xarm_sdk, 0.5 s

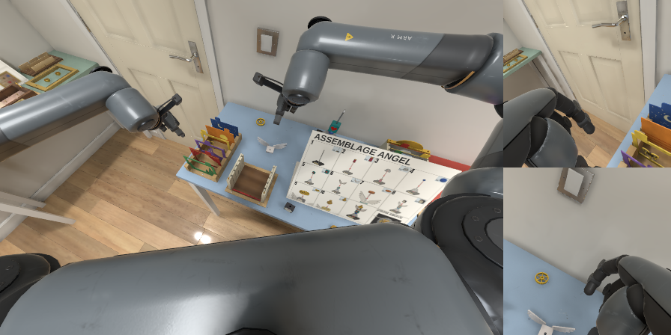R 512 -147 293, 8 17 -98, 86 -51 -2, 32, tips 17 13 113, 27 80 115, 6 44 75, -13 40 66. L 547 204 232, 11 -26 -96, -86 -52 4, 26, tips 17 -17 123, 26 -75 125, 6 -43 75, -13 -40 66. Base. Head -7 61. Camera 114 -7 682, 48 -6 -88, -12 -99 0
right.set_servo_cartesian([511.9, -147.4, 293.3, -178.6, -10.8, 58.9])
right.set_gripper_position(288)
right.move_thumb(17.0, 13.2, 113.1)
right.move_index(26.9, 80.5, 114.7)
right.move_middle(5.6, 44.0, 74.5)
right.move_ring(-13.1, 40.5, 66.3)
left.set_servo_cartesian([546.8, 204.1, 231.6, 177.7, -16.3, -58.2])
left.set_gripper_position(227)
left.move_thumb(16.6, -17.2, 123.5)
left.move_index(26.1, -75.2, 125.0)
left.move_middle(5.6, -43.4, 74.6)
left.move_ring(-13.1, -40.3, 66.4)
base.move(0.0, 0.0, 0.0)
head.move(-6.7, 61.2)

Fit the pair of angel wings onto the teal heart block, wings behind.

right.set_servo_cartesian([533.1, -147.1, 201.7, -179.5, -12.7, 24.5])
right.set_gripper_position(267)
right.move_thumb(17.0, 14.6, 110.9)
right.move_index(26.8, 78.4, 112.0)
right.move_middle(5.6, 44.0, 74.4)
right.move_ring(-13.1, 40.5, 66.2)
left.set_servo_cartesian([546.8, 209.2, 231.1, 177.6, -16.2, -58.1])
left.move_thumb(16.5, -17.3, 123.5)
left.move_index(26.2, -75.2, 125.0)
left.move_middle(5.6, -44.3, 73.9)
left.move_ring(-13.3, -40.6, 66.1)
base.move(-0.1, 0.0, 0.0)
